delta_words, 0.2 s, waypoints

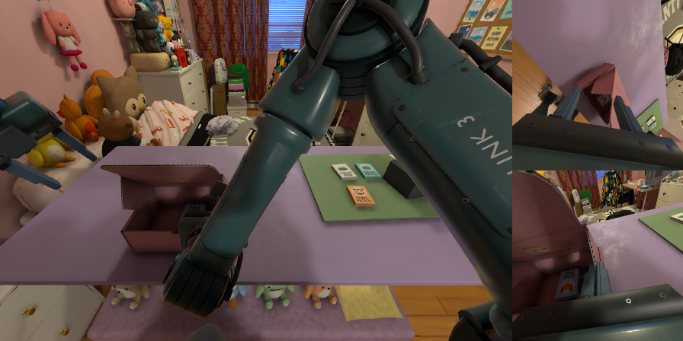R -70 319 306, -1 37 93, 100 -1 1, 2. L -335 207 292, 17 92 36, 63 -38 68, 61. Base. Head -12 36. Camera 443, 0 59 81, 100 0 0

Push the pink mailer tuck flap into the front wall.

R down 1 tipaway 0 close 2 L right 13 up 18 away 15 tipnear 7 ccw 11 tipright 10 open 3 B500500500 E500500
